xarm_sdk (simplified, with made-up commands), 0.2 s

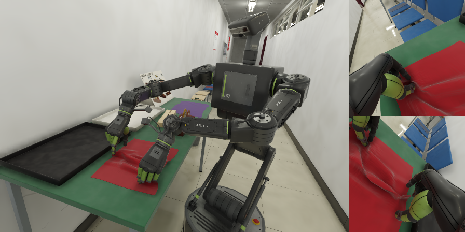R 587 -263 827, 2 -6 -100, 91 41 -1, 43, tips 15 7 125, 15 86 126, 6 43 74, -10 40 66, -21 39 59. L 613 -65 795, 11 -26 -96, -91 -41 1, 4, tips 17 -32 125, 16 -59 125, 6 -44 74, -10 -40 66, -22 -40 59. Base. Camera 949 384 1235, -69 -64 -33, -69 72 6
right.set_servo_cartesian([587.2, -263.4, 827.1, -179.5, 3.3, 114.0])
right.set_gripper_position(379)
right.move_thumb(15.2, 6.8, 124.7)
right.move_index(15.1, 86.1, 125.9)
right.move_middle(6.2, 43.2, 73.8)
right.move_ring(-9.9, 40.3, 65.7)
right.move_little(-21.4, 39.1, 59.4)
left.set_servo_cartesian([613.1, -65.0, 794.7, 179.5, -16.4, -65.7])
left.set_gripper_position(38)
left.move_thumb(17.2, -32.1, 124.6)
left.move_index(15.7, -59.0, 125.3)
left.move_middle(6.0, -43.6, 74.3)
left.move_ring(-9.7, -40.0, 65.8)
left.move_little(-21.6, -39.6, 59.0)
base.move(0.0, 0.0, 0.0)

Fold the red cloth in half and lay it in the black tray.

right.set_servo_cartesian([587.3, -263.7, 826.9, -179.5, 3.3, 113.9])
right.set_gripper_position(378)
right.move_thumb(14.9, 6.7, 124.2)
right.move_index(15.2, 86.0, 125.9)
right.move_middle(6.1, 42.6, 73.7)
right.move_ring(-9.9, 40.1, 65.1)
right.move_little(-21.1, 39.1, 59.9)
left.set_servo_cartesian([615.3, -62.3, 792.1, 180.1, -16.3, -65.5])
left.set_gripper_position(0)
left.move_thumb(15.9, -40.7, 122.2)
left.move_index(14.7, -62.0, 125.3)
left.move_middle(6.0, -43.1, 74.7)
left.move_ring(-9.7, -40.0, 65.5)
left.move_little(-21.7, -39.7, 58.2)
base.move(-0.1, 0.0, 0.0)
